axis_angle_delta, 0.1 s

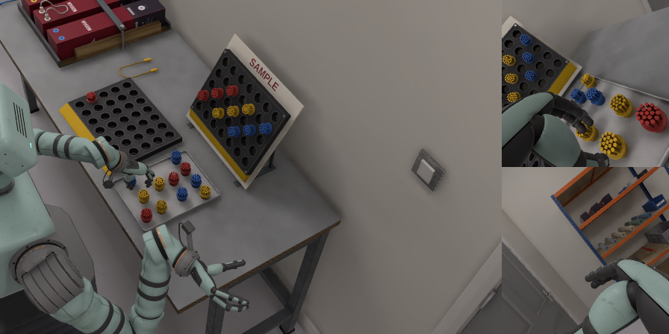R 387 -424 1234, 89 -45 -8, -46 -89 0, 81, tips 13 -10 103, 18 89 104, 3 90 105. L 405 150 893, 4 -1 -100, -98 18 -4, 37, tips 13 -14 104, 20 -64 106, 5 -64 105. Base. Camera -73 -952 2491, 40 49 -78, 85 -52 11

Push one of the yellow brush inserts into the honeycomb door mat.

right position: 0.0 0.0 0.0
left position: 0.9 -0.1 -1.7; gripper: 3.7; thumb: 0.0 0.0 0.0; middle: 0.0 0.0 0.0
base: 0.0 0.0 0.0
